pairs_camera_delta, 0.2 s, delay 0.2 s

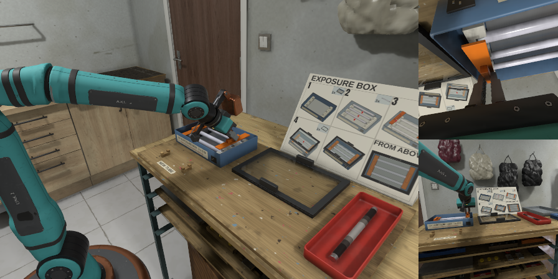R 84 -11 907, 57 44 69, -63 -31 71, 11. Base. Camera 498, -6 -89 -46

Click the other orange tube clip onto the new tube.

position x=+1 y=+16 z=+10 grip=-11 | base forward=+0 left=+0 turn_left=+0.0
